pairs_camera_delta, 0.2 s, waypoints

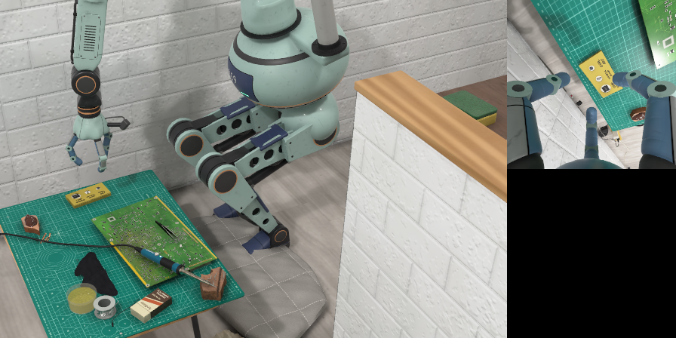R -431 -21 2126, -2 83 55, -47 48 -74, 66, tips 0 -41 143, 35 20 143, -36 21 144. Base. Camera 1526, 1 -83 -55

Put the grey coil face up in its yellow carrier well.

done
